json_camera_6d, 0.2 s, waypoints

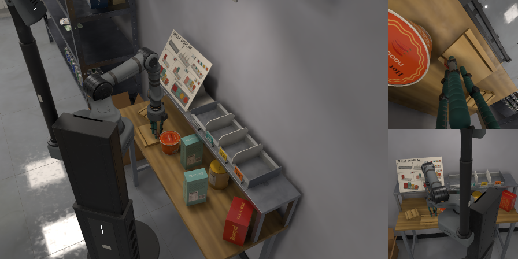R -223 23 2110, -5 73 68, -89 28 -36, 36. Base. Camera 1512, 4 -73 -68
{"arm": {"position": [-0.223, 0.023, 2.110], "rotation": [0.450, 0.624, -0.639, -0.892, 0.277, -0.358], "gripper": 0.036}, "base": [0.000, 0.000, 0.000]}

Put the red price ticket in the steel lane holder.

{"arm": {"position": [-0.223, 0.024, 2.110], "rotation": [0.450, 0.624, -0.639, -0.892, 0.277, -0.357], "gripper": 0.000}, "base": [0.000, 0.000, 0.000]}
